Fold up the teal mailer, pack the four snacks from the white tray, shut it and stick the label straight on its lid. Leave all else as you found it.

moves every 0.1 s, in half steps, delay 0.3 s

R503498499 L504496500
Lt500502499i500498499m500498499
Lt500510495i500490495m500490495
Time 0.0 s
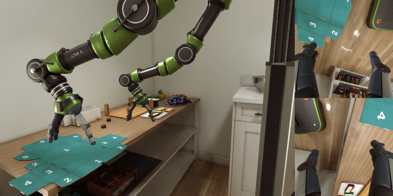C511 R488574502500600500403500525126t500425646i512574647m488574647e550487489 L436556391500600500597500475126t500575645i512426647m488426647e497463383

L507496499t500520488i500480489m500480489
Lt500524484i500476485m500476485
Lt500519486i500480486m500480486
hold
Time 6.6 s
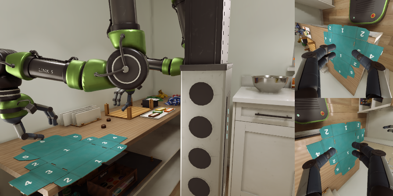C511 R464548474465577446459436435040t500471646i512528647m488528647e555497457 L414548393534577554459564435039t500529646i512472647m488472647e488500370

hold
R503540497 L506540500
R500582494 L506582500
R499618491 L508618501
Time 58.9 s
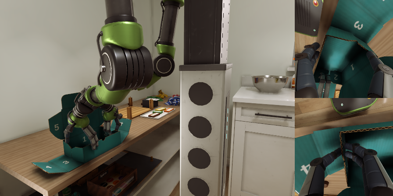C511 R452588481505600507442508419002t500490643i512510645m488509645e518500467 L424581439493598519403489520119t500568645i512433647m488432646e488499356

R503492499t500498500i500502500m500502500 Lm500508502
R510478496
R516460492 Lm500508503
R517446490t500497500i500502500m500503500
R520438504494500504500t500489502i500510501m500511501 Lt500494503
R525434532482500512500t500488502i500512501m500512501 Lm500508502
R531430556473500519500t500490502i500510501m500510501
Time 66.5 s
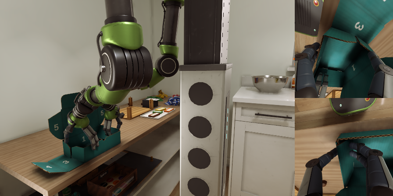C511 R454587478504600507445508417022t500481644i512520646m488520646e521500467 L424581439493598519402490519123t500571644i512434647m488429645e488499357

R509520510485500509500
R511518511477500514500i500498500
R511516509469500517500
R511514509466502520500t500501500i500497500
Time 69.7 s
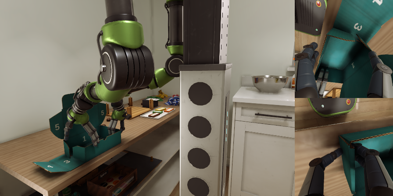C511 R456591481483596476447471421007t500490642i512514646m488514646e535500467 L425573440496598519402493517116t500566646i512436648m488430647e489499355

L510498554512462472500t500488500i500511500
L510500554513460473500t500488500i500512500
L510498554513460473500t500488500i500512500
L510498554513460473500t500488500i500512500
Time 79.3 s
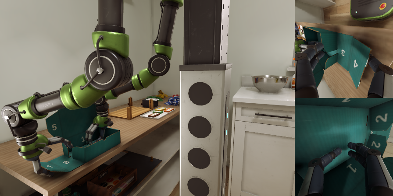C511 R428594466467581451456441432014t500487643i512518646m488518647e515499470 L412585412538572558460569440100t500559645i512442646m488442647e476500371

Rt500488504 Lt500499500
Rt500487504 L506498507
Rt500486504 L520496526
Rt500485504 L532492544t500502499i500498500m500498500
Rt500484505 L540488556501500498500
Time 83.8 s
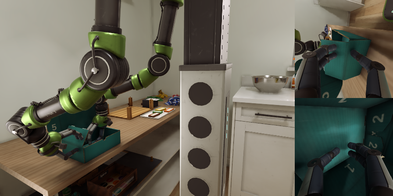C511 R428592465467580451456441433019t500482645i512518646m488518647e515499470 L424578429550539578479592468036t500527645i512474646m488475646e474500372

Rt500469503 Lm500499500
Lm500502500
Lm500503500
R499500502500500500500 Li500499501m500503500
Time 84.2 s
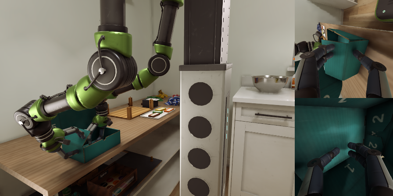C511 R428592465467580451456441433019t500481645i512518646m488518647e515499470 L425578430546550574474587458048t500532646i512469646m488465647e479500370

hold
R501502503
Rt500475502
Rt500479502 Lm500501499
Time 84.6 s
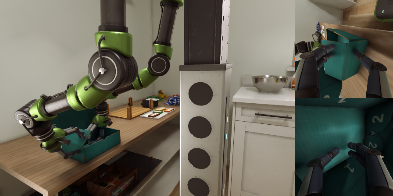C511 R427592465467580450456440433023t500478646i512518646m488518647e515499470 L425578430546549574474587458048t500532646i512468647m488467647e479500370

Rt500481502
Rt500482502 L501500503494500504500i500500499
Rt500484502 L501502507483500510500i500501499
Rt500485503 L504502512472500516500
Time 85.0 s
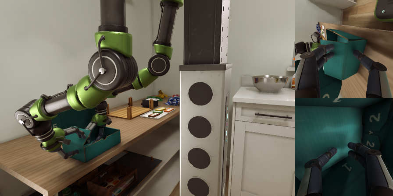C511 R427591465467580451456440433027t500474647i512518646m488518647e515499470 L425578430546549574474587458047t500532646i512468647m488468647e479500370

Rt500486503 L504504517466500520500
Rt500488503 L504504517462500523500m500500501
Rt500488502 L505504515462500523500
Rt500489502 L506506511462500523500t500497499i500501500m500501500
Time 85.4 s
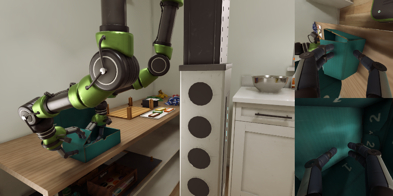C511 R427591465467580451456441433026t500474647i512518646m488518647e515499470 L425578431543559569469581450047t500532646i512468646m488468646e481500369

Rt500490502 L506506511462500523500t500499500m500501500
Rt500491502 L506508511462500523500t500498500
Rt500492502 L507512509462500523500t500495499i500504500m500504500
Rt500493501 L505514509462500523500
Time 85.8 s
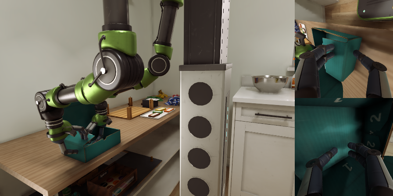C511 R427591465467581451456441432025t500476647i512518646m488518647e515499470 L425579432534577554460564434046t500531645i512469646m488469646e482500368

L504514506462500523500
Rt500494501 L502514505460500522500
L503516503460500522500t500497500i500504500m500504500
Rt500495502 L503516503462500523500t500497500
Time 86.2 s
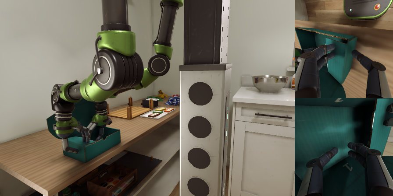C511 R427591466467581451456441432023t500477646i512518646m488518647e515499470 L426582434521592534452540422038t500527644i512472646m488472646e480500369

L502516501465500522500t500497500m500504500
Rt500496501 L501514498468500519500t500497500i500503500m500504500
L500514496472500516500t500497500i500503500
Rt500496501 L500514496477500514500t500497500i500503500m500504500
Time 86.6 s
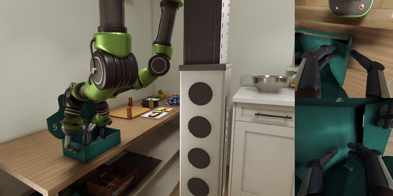C511 R427591466467581451456441432023t500478646i512518646m488518647e515499470 L426584434510598516448519416033t500524644i512474646m488474646e477500373

Rt500497501 L500514494478500512500i500504500
L500512494480500511500t500498500m500504500
L499510493483500510500t500497500i500503500
Rt500497501 L499512493489500506500i500503500
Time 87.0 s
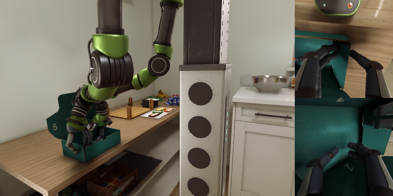C511 R427592466467581451456441432022t500479646i512518646m488518647e515499470 L425586433499600499448499415026t500520644i512477646m488478646e475500378

L497514492m500503500
L498516490501500498500
L498518488509500493500
L498518488519500486500
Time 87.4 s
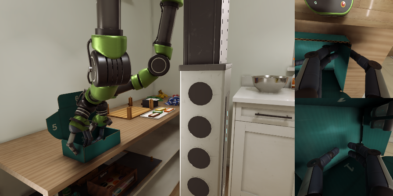C511 R427592465467580451456440433020t500480646i512518646m488518647e515499470 L425587433494600492448490415022t500518644i512479646m488479646e473500382

Rt500496501 L497516486527500481500
L496514488533500479500
L498510488535500478500i500503499m500503499
L498508488534500480500t500498499m500504499
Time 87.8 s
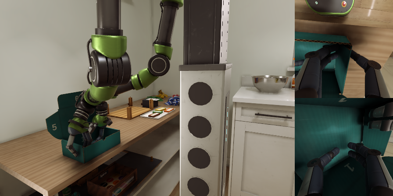C511 R427592465467580450456440433020t500481646i512518646m488518647e515499470 L425589432499600498447498415022t500518644i512479646m488479646e474500379

R503502499 L496506488531500483500i500504499m500505499
L496504488523500486500t500495499i500506499m500507499
Li500507498m500508498
Lt500495499i500509498m500509498
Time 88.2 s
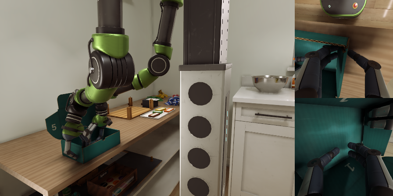C511 R427592465467580450456440433020t500481646i512518646m488518647e515499470 L424591431511598517448520417021t500517644i512479646m488479646e477500373

Lt500494498i500510497m500511497
Lt500493498i500511497m500512497
Rt500495501 Lt500492497
Lt500491497i500511497m500512496
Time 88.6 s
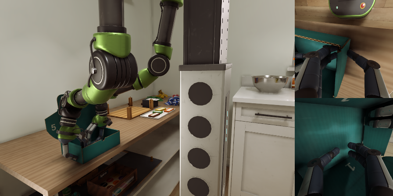C511 R427592465467580450456440433019t500481646i512518646m488518647e515499470 L424591431515596525449529419018t500515644i512480646m488479646e478500372

Lm500512496
Lt500490496i500512496m500513495
hold
Lt500489495i500513495m500514495
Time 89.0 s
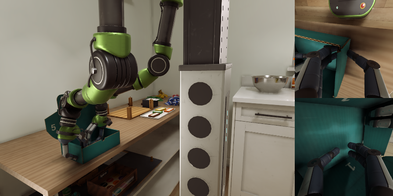C511 R427592465467580450456440433019t500481645i512518646m488518647e515499470 L424591431515596524450529419016t500514643i512481646m488481646e478500372

hold
Lt500487495i500514495m500515495
L500500500i500515495m500516494
Rt500494501
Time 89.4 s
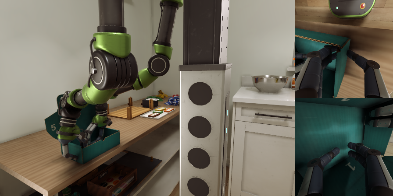C511 R427592465467580450456440433019t500481645i512518646m488518647e515499470 L424591430516596524450529419015t500514643i512482646m488481646e478500372

Lt500486494i500515494m500516494
Lt500485494i500516494m500517494
hold
Lt500484493i500517493m500518493
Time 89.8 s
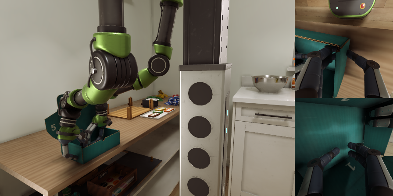C511 R427592465467580450456440433020t500481645i512518646m488518647e515499470 L424591430516596524450529419013t500513643i512483646m488483646e478500372

hold
Rt500495502
hold
R503496499t500493502i500502500m500502500
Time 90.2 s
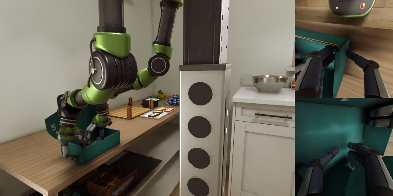C511 R427592465467580450456440433020t500480645i512518646m488518647e515499470 L424591430515596524450529419011t500512643i512485646m488484646e478500372

R502482496
R495464487500498500500t500488501i500506500m500506500
R473446465497500501500t500485500i500509500m500509500
R452434443495502502500t500495499
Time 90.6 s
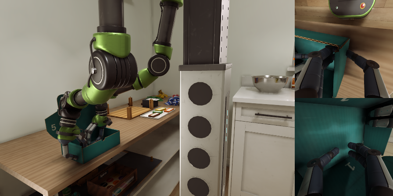C511 R427591465467580450456440433024t500478646i512519646m488519647e515499470 L424591431515596524450529419010t500512643i512485646m488484646e478500372

R437428428492504503500t500501499 Lt500484493i500517493m500518492
R434426420492506503500
R434426418491508507500
R439432414487510510500
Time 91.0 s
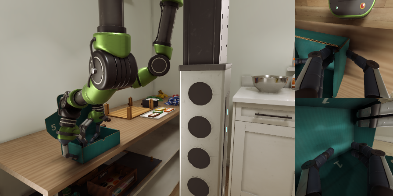C511 R421582458466579449456439434042t500468646i512527646m488527647e514499469 L424591431515596524450529419010t500512642i512485646m488485646e478500372

R443436409481514514500
R455446412478514517500
R472464438484512513500
R485480468
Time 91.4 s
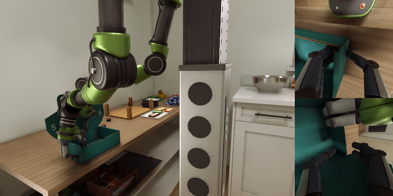C511 R409569442458573446456431442040t500470646i512528646m488528647e509498467 L423591430515596524450529419009t500511642i512485646m488485646e478500372

R498494490497502503500
hold
hold
Lt500486494
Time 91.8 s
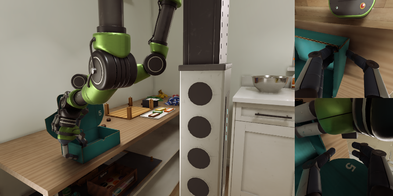C511 R406566436453568444457427448040t500470646i512528646m488528647e509498466 L424591430515596524450529419009t500511642i512485646m488485646e478500372

hold
R503498499
hold
hold
hold
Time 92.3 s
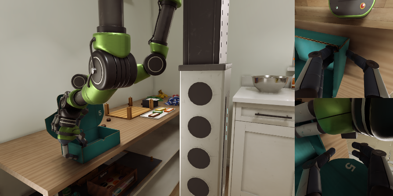C511 R406566436453568443457426448040t500470646i512528646m488528647e509498466 L424591430515596524450529419009t500511642i512486646m488485646e478500372

R503512503
R504526506500502500500
R504534506
R506532507
R506530507
R508528508
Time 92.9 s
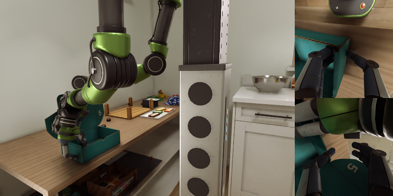C511 R406569437452568444456426448040t500470646i512528646m488528647e508498466 L424591430515596524450529419009t500511642i512486646m488485646e478500372

R508528508
R508528508t500494501
R508528508t500490502
R506528507t500485503 Lt500485495i500516493m500517492
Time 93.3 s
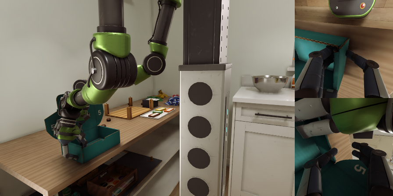C511 R407573438452567444456426449030t500480643i512528646m488528647e508498466 L424591430515596524450529419007t500511642i512487645m488487646e478500372

R506524507t500480505
Rt500476506 Lt500489496i500511495m500512494
Rt500472507 Lt500497498i500504498m500504498
R502518501t500468507 Lt500502500i500499500m500499500
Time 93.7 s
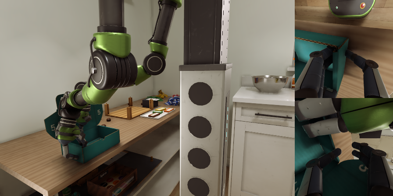C511 R407575439452567444456426448024t500486640i512528646m488528647e508498466 L424591430515596524450529419004t500509643i512489645m488489645e477500372

Rt500465507 Lt500503500i500498500m500498500
Rt500462506 Lt500504500i500497500m500496500
Rt500461505 Lt500504500i500496500m500496500
Rt500460504 Lt500508501i500493500m500493500
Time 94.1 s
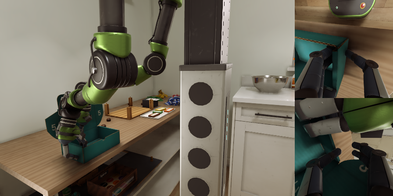C511 R407575439452568444456426448027t500484642i512528646m488528647e508498466 L424591430515596525449529419008t500512643i512487646m488487646e477500372

Rt500460503 Lt500508502i500493501m500493501
Rt500459502 Lt500507502i500494501
Rt500458502
Lt500503501
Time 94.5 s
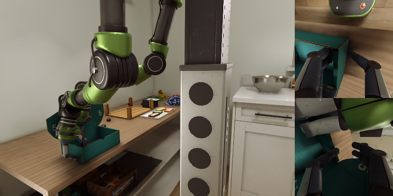C511 R407574439452567444457426448030t500480643i512528646m488528647e508498466 L424591430515596525450529419021t500519644i512481646m488480646e478500372

Lm500499500
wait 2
R504524502
R499512497
R497494492
R495474487494500504500t500461501
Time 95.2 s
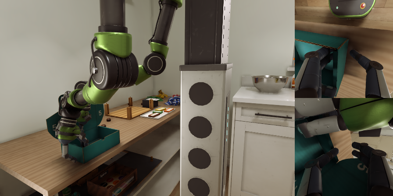C511 R407574439452567444456426448032t500479644i512528646m488528647e508498466 L424591430515596525450529419029t500524645i512478647m488477646e478500372

R495456487490500509500
R496442488483500515500
R498434488482498516500t500483498
R500446489486498514500t500497499
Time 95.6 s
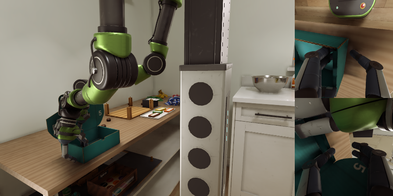C511 R406570437451566443457425449049t500462647i512528646m488528647e509498466 L424591430516596525450529419029t500524645i512478647m488477646e478501372

Rt500521501
R503488497497500503500t500527500
Rt500524500
hold
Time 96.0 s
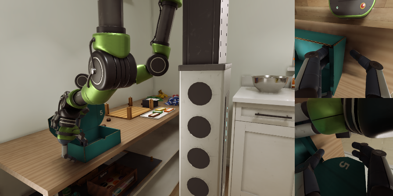C511 R405561435447558438463418456068t500443645i512528646m488528647e513499467 L424591431516596525450529419029t500524645i512477647m488477646e478500372

hold
hold
R524488536t500505499i500496500m500496500 L503492508
R547478574i500498500m500497500 L506482516
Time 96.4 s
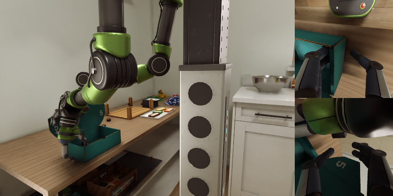C511 R405560435446557437463418457041t500470646i512528646m488528647e513499467 L423591430516596525450529419029t500524645i512477647m488477646e478500372

R567470604t500512496i500492498m500491498 L506462518
R574468613t500502500i500499500m500498500 L506444518500502500500
R575466616t500508498i500493499m500493498 L504422510
R573466615t500496502i500501501m500502501 L502406505
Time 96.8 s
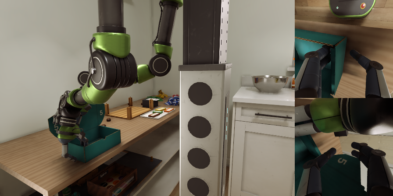C511 R410558444446557438463418457032t500475645i512525646m488524646e519500468 L424589432516596525450529419029t500524645i512477647m488477646e478500372

R573468615 L503396499
R573468615i500503501m500504501 L504396502502504501500t500504500i500496500m500496500
R573468615 L514418519502524505500t500513500i500487500m500487500
R573466615 L525446539502546512500t500516500i500484500m500484500
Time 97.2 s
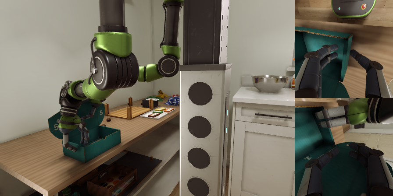C511 R421553461446557437464418457026t500478644i512522646m488521646e529500468 L424577434516596524449529419029t500524645i512477647m488477646e480500370

R571466614498500499500 L534468553500564515500t500512500
R568468617 L540476560500572515500
R555468623 L540478560502574516500
R539468629 L540478560502574516500m500499500
